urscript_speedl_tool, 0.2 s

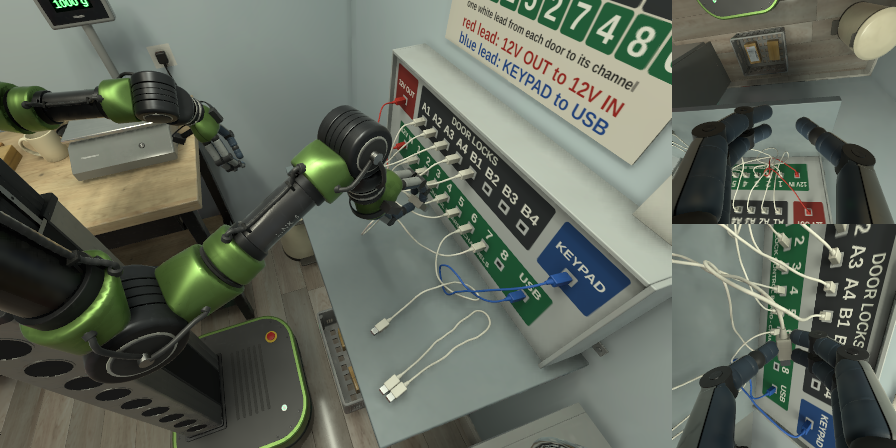R 123 441 424, 66 60 45, 49 -80 35, 11, tips 0 -14 145, 12 15 146, -12 14 146. L -272 492 636, 37 93 4, -10 0 100, 24, tips 0 21 146, 12 -20 146, -12 -20 146. Base. Camera 657, -4 76 64, 100 5 0

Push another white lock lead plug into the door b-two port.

speedl(in_tool([-0.060, 0.056, 0.033, 0.21, 0.39, -1.63]), a=5) # right
rq_move(255) # right
set_thumb([0.000, 0.021, -0.013]) # right
set_index([0.000, -0.013, -0.005]) # right
set_middle([0.000, -0.011, -0.006]) # right
speedl(in_tool([0.000, 0.000, 0.000, 0.00, 0.00, 0.00]), a=5) # left
rq_move(206) # left
set_thumb([0.000, 0.000, 0.000]) # left
set_index([0.000, 0.000, 0.000]) # left
set_middle([0.000, 0.000, 0.000]) # left
set_base([0.000, 0.000, 0.00])
